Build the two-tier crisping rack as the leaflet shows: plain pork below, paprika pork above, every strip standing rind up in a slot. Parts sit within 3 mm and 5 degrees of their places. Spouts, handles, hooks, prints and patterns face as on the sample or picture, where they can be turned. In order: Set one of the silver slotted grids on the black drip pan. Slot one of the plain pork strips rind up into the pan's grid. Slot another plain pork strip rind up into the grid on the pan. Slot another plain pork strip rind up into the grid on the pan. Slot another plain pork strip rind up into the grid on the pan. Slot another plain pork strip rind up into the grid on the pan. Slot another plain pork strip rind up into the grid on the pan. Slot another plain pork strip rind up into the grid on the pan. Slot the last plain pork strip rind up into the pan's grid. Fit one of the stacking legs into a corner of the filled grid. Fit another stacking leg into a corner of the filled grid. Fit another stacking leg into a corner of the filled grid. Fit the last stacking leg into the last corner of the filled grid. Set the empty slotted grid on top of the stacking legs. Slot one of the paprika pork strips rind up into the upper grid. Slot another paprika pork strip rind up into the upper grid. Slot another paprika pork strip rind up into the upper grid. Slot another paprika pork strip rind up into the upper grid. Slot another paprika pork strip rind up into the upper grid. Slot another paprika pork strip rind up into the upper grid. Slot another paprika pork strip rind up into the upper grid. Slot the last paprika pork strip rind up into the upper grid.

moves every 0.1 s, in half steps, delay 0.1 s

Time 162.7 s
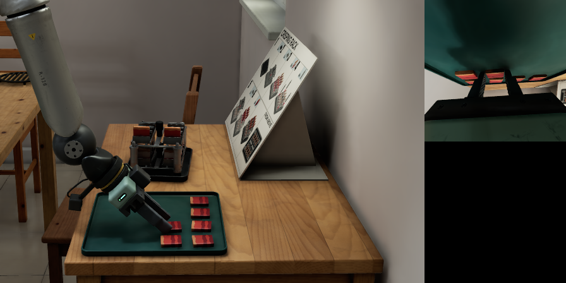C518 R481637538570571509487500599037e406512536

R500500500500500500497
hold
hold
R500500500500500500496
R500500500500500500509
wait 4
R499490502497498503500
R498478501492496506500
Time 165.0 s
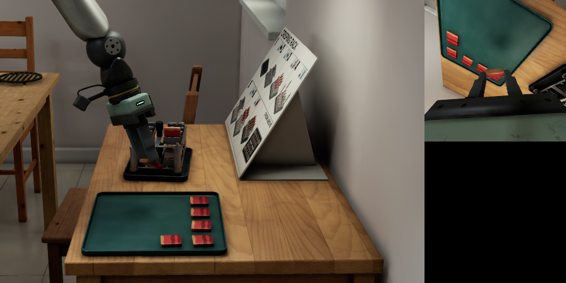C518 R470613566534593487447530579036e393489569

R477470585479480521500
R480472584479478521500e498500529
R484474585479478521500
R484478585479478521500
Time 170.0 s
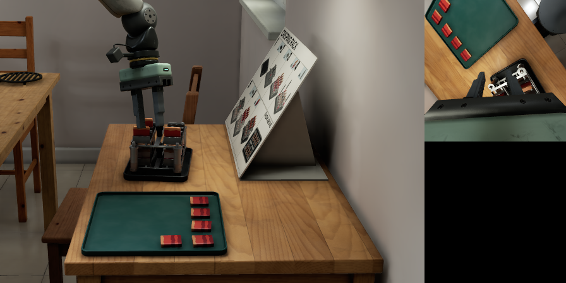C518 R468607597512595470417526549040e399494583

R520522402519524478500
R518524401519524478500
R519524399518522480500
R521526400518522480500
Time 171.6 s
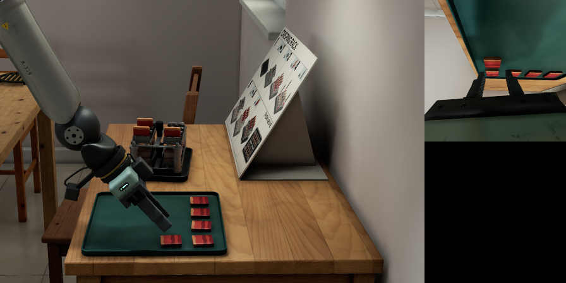C518 R482630525566575505486506599040e394509524

R501508496511508491500
hold
hold
hold
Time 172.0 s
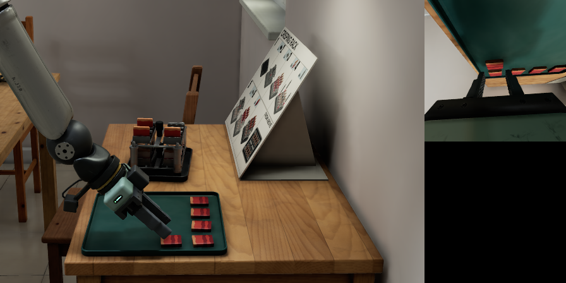C518 R482632523570571506491500600040e393514518

R500512500
R498522499
R499522502500498500500
R499516502
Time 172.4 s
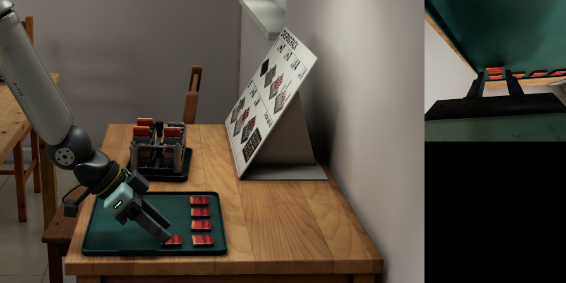C518 R482635524570571506491500600040e394515517

R500510500
R500508500
hold
hold
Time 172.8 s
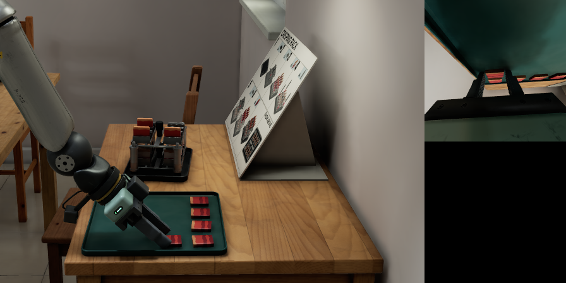C518 R482637524570571507490500600040e395517517

R500500500500500500497
hold
hold
R500500500500500500497
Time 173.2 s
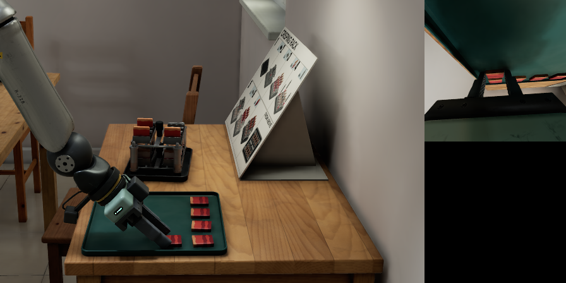C518 R482637524570571507490500600037e395517516

hold
hold
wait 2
R500490500497498503496
R499478502493496508509
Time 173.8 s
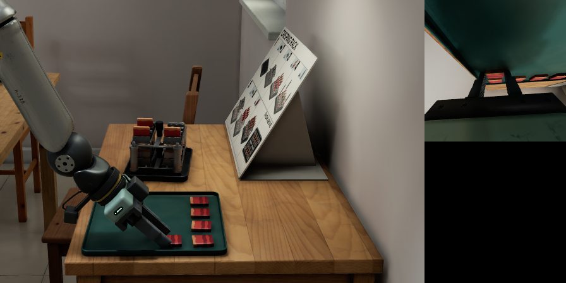C518 R482637524570571507490500600036e395517516

R499470510488490513500
R499466518482486520500
R500464529479484523500
R499462539479484523500
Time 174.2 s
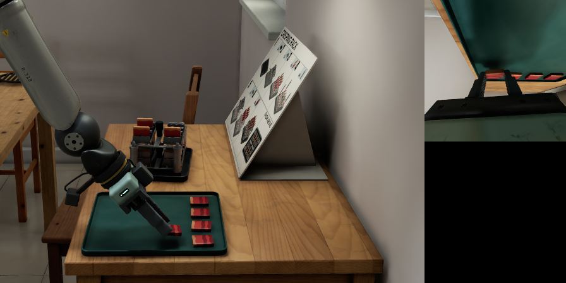C518 R482631526563578505483508598036e395510524

R498460549479482523500
R497460560479480523500
R499462568479480523500
R499462575479480523500e502476565
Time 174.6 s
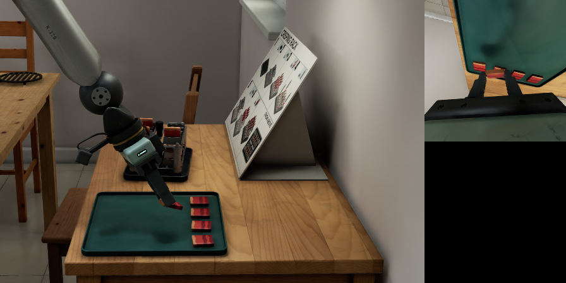C518 R481622537548588499467519592036e397500540

R497462580481480524500e500480558
R496464586481478522500e502484557
R498466593481476522500e507490554
R497468595481476522500e510496551
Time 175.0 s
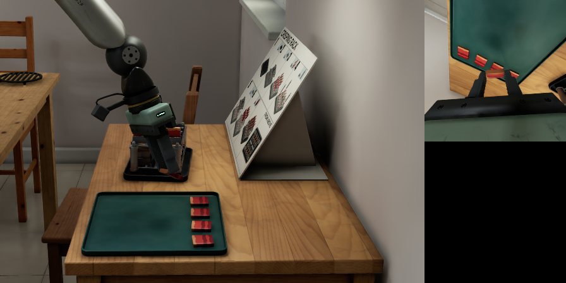C518 R481614554532594491449525582036e397495554

R497470595482478520500e515500550
R497472597482478520500e517504551
R498476599480476519500e521510550
R499478598480476519500
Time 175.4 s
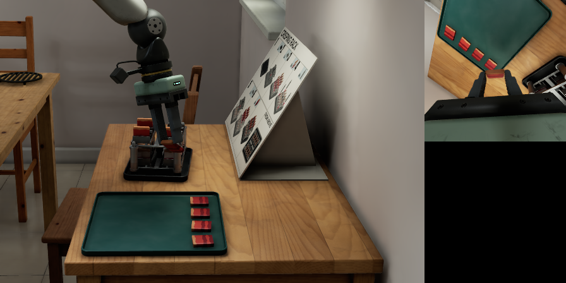C518 R480607576519596482431526567036e400495566

R497480595480476517500
R497484595480476517500
R497488591478476519500
R498492587478478519500
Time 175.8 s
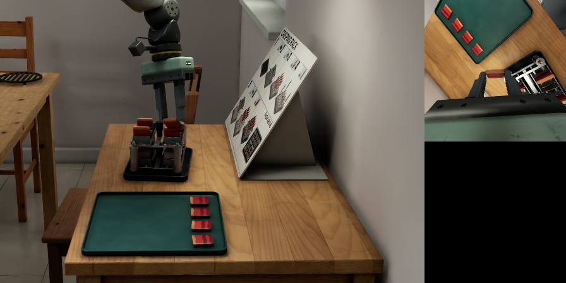C518 R480602597510595470416525549036e406500578

R497496582478478519500
R499500577476478518500
R499504568477480516500
R499510560477480516500
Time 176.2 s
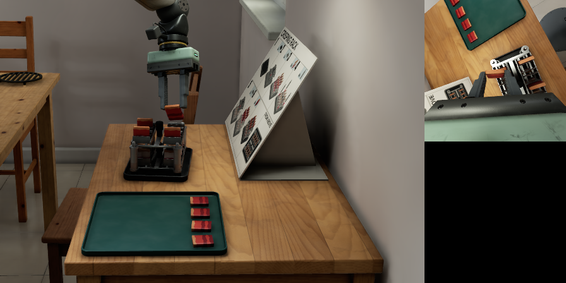C518 R480601616503589455406518529036e414509593

R498516549474480517500
R498522541474482517500
R500524529477484516500
R499524518481486515500
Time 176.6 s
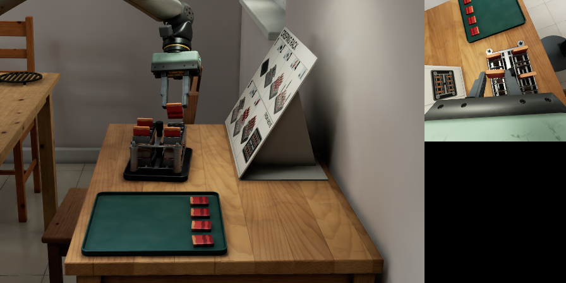C518 R479604628499579439401509513036e418522607

R500520508484488512500
R501514502490492507500
R500508500495496503500
hold
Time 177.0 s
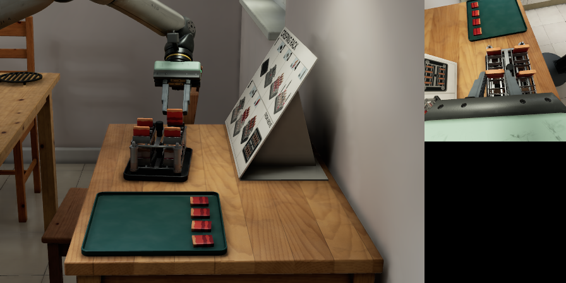C518 R479609630498571430400501503036e420531614

R500500500
hold
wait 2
R500504500500498500500
R500510500500496500500
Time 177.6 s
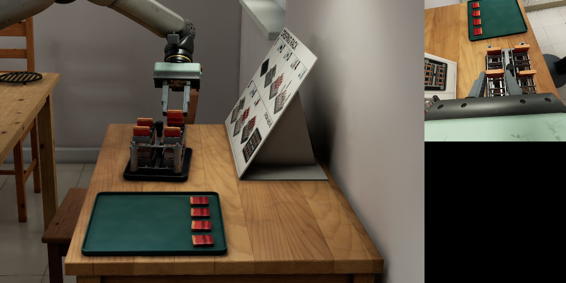C518 R479609630499571429400500502036e420532614

R500516500
R500518500
R500518500
R500516500500500500510
